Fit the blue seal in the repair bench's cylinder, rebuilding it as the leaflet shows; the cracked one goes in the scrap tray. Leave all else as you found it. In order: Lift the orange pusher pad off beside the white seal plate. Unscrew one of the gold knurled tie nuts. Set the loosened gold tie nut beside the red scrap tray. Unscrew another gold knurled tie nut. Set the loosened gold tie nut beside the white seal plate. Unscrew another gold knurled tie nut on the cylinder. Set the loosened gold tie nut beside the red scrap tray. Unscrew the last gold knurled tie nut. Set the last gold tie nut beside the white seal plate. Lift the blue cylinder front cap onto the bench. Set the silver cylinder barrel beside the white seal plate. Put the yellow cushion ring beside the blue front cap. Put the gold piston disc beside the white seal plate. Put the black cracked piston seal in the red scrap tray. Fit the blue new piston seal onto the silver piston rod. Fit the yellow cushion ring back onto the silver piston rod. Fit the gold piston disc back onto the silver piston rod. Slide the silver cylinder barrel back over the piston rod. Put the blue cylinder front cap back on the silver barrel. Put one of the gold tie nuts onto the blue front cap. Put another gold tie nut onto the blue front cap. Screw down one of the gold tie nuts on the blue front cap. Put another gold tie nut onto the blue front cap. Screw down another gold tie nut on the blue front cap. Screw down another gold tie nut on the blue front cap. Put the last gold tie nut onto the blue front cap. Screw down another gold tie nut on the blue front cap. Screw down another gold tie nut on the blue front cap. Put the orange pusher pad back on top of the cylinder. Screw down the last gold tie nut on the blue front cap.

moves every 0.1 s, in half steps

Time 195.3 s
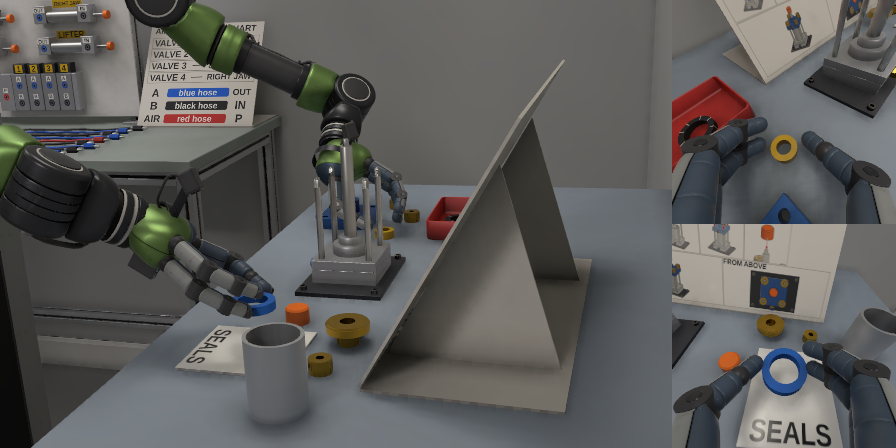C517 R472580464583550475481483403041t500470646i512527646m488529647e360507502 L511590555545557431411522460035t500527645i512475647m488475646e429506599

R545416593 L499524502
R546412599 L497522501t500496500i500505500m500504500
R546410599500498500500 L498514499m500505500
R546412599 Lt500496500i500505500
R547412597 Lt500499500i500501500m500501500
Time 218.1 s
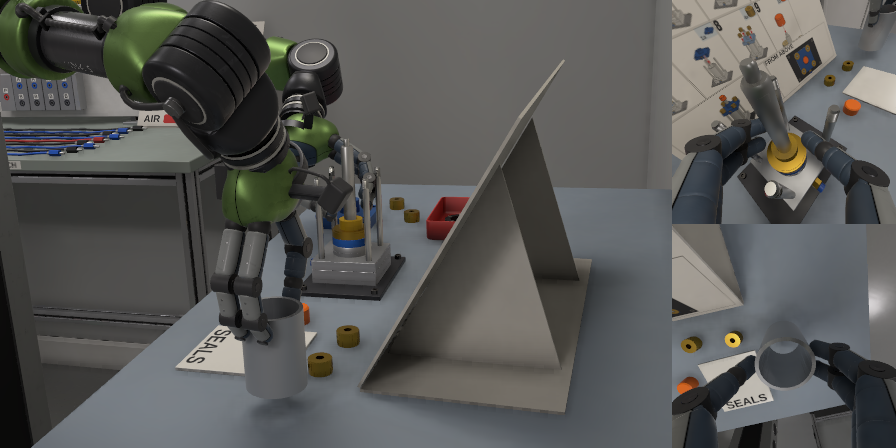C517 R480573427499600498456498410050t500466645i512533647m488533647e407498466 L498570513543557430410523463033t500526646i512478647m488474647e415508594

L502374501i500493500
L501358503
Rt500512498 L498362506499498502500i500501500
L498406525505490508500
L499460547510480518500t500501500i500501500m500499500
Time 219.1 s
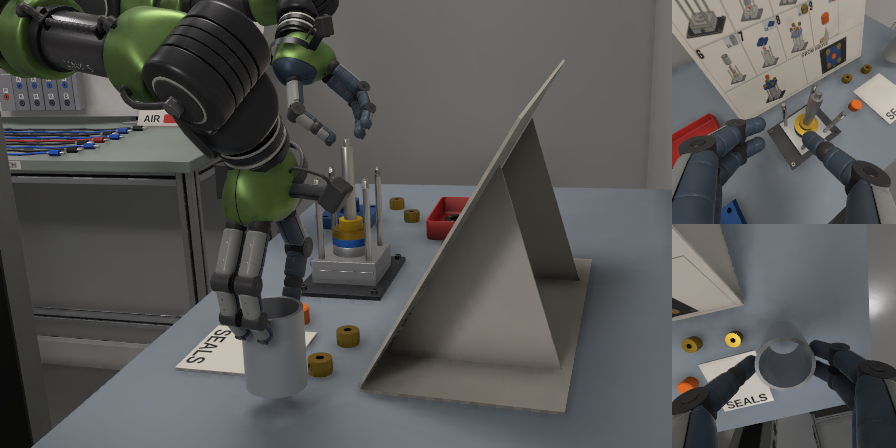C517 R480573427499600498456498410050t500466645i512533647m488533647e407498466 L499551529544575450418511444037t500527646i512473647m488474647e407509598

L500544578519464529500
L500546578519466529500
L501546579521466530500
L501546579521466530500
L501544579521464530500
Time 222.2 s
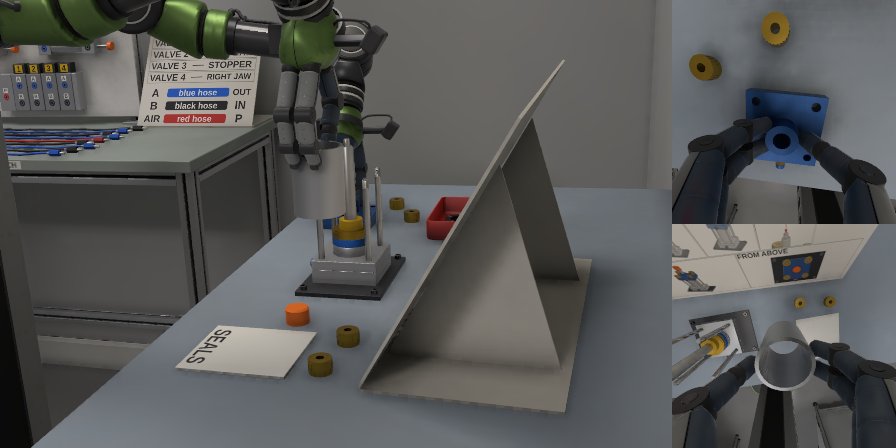C517 R491545479499600497465497406050t500466645i512533647m488533647e402504485 L499588577502600506473507404025t500522645i512480646m488481647e420507598

R526432626500492500500
R526432626500492500500 L497500501t500494499i500504499m500506498
R524432625501492498500 L497494501t500493499i500505499m500507498
R524436622 L497484501
R521458601500494500500 L497470501t500491497i500506498m500508497
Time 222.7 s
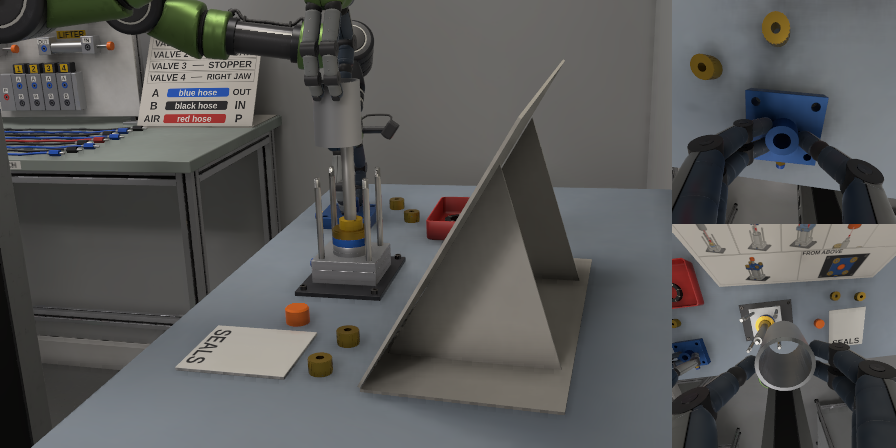C517 R497531506500600496470496405050t500466645i512533647m488533647e409502492 L499588577502600507473507404024t500521645i512480646m488481647e420508598

R514482578 L500456500
R505498544 L498462499t500489496i500508497m500510497
L498474499
Lt500488496i500509497m500511497
hold
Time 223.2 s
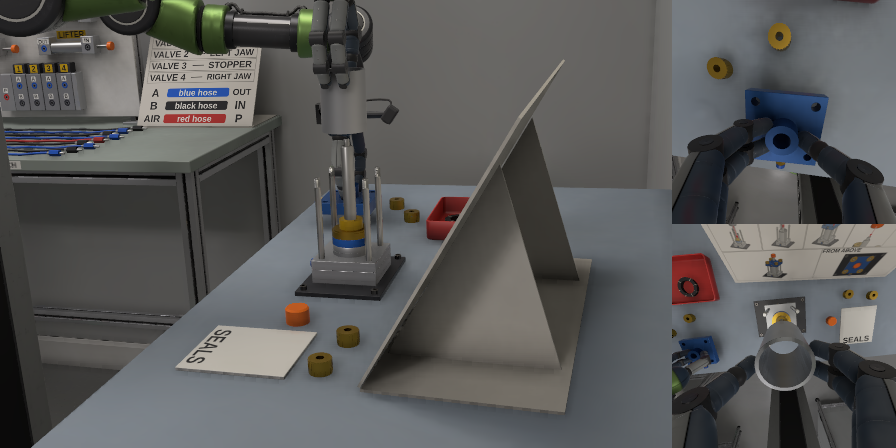C517 R499530514499600496472496404050t500466645i512533647m488533647e412501495 L499582577502600507473507404023t500521645i512480646m488481647e418508598

Lt500486495i500510497m500512496
Li500511497m500513496
R497498501501500498500 Lt500485494i500511496m500513495
Lt500484494i500512496m500514495
L497496498t500483494i500513496
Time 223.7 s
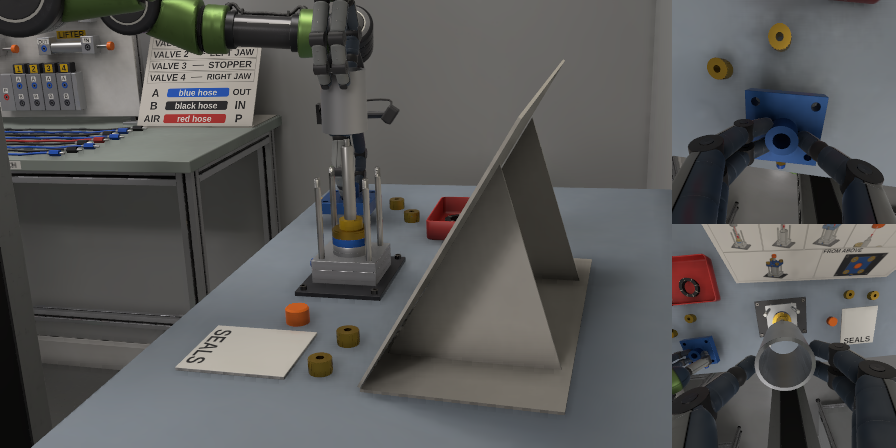C517 R499531514500600496471496404050t500466645i512533647m488533647e411501495 L499582577502600507473507404023t500520645i512481646m488481647e419508598

Lt500483493i500513495m500515494
hold
Lt500481493i500515495m500516494
Lt500481492m500517494
L496496500t500480491i500516494m500518493
Lt500479491
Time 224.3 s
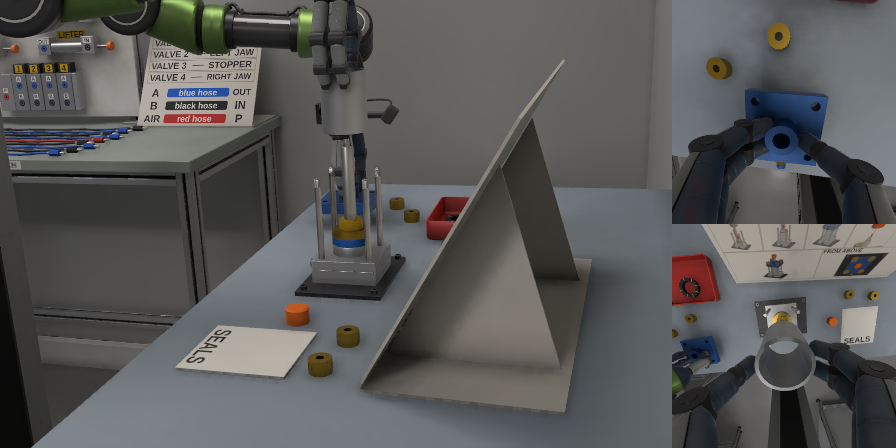C517 R499531514500600496471496404050t500466645i512533647m488533647e411501495 L499582577502600507473507404022t500520645i512481646m488481647e418508598

R497506498 Li500517494m500519493
R497520498 Lt500478490i500518493m500520492
R498544496503500499500
R497570498 Lt500476489i500519492
R497592498 Li500520492m500521491
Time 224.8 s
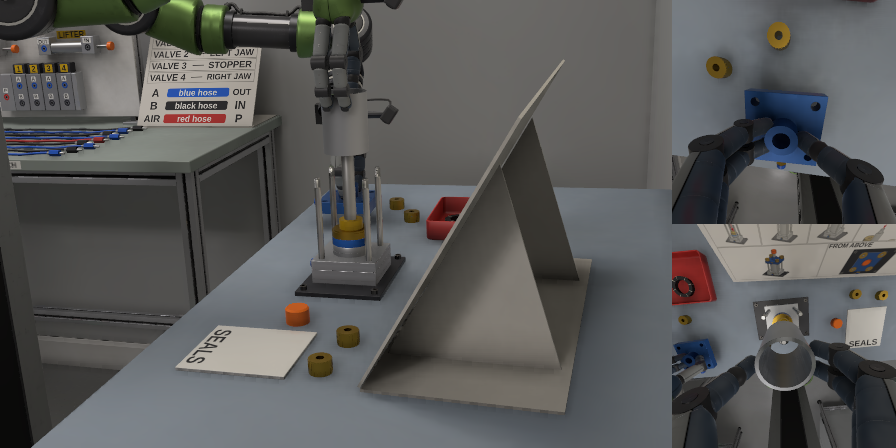C517 R499537513500600497472497404050t500466645i512533647m488533647e410501495 L499582577502600507473507404022t500520644i512481646m488481647e418508598

R497604498
R497606498 Lt500475488i500521491m500523490
R496600500
R496584500 Lt500473487i500522491m500524490
R497566501 Li500523490
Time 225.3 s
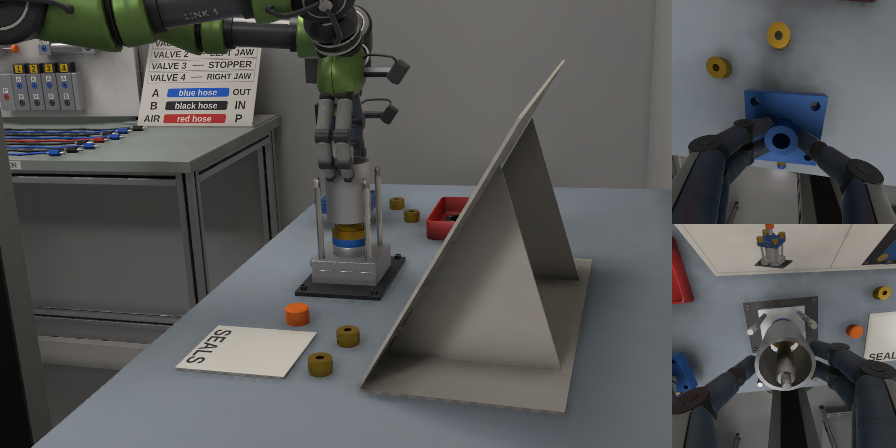C517 R499559513500600498472498404050t500466645i512533647m488533647e407502495 L499582577502600507473507404021t500519644i512481646m488482647e418508598

R498550499 Lt500472486i500524490m500525489
R498542499
R497536498
R496536500
R498524499t500506499i500495499m500495499
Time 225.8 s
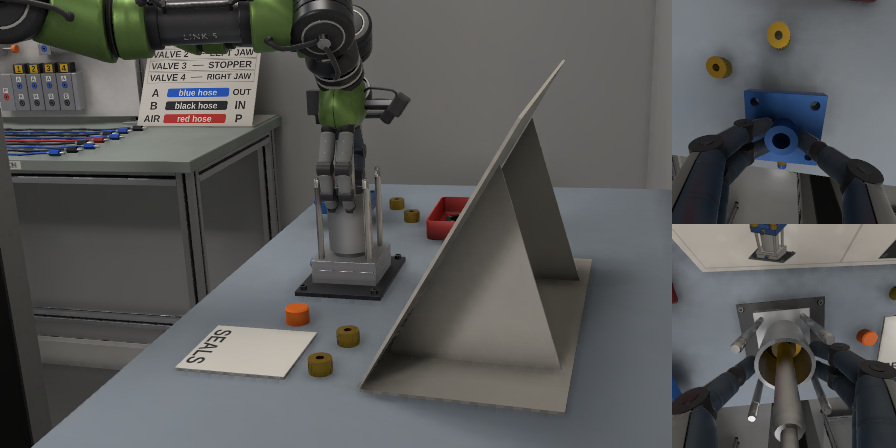C517 R499570513500600497472498404050t500466645i512533647m488533646e408502495 L499582577502600507473507404021t500519644i512481646m488482646e418508598

Rt500501500i500499500m500500501
Rt500499500i500501500m500501500
Rt500497500i500502500m500502500
R496500500t500496500i500504500m500503500
Rt500494500i500506500m500506500
Ri500504500m500505500
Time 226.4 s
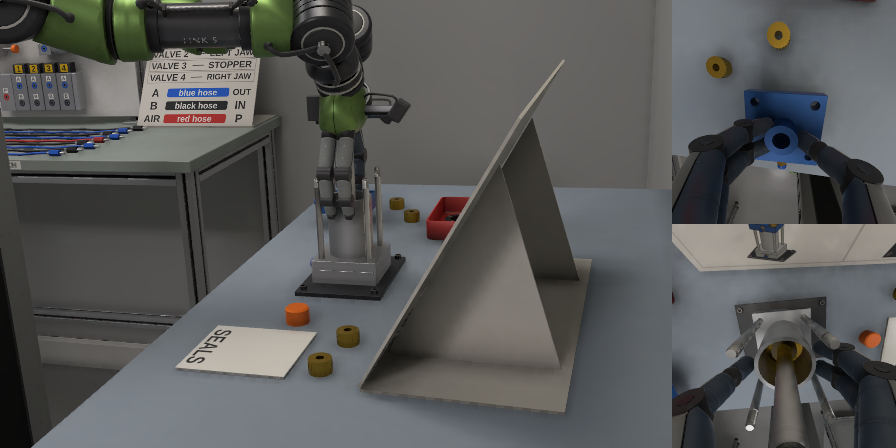C517 R499571513500600498471498404061t500460645i512539647m488538647e408502495 L499582577502600507473507404021t500519644i512481646m488482646e418508598

hold
Ri500501500
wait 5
R498484499
R498456499
R497424501 L498482499
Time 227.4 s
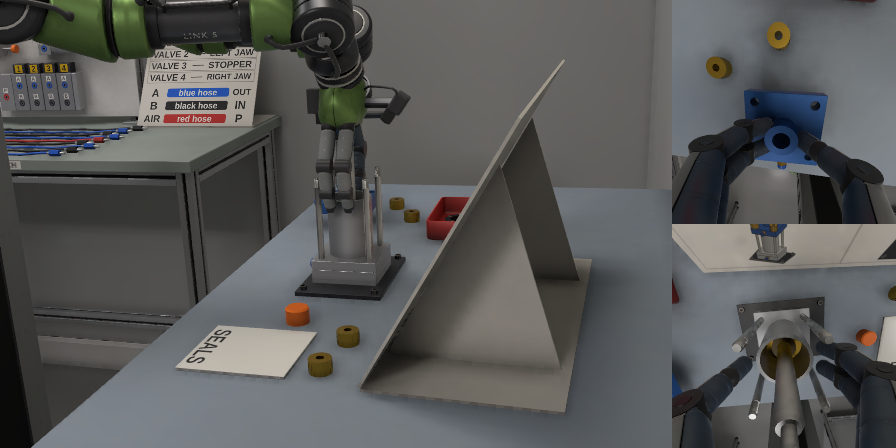C517 R499567513500600498471498404064t500459645i512540647m488540647e407502495 L499582577502600507473507404021t500519644i512481646m488482647e418508598

R497396501 L498458496
R498392499 L497428486
R498402496 L496404469
R503436488 L498398444
R513476473499502502500 L499404421500502500500
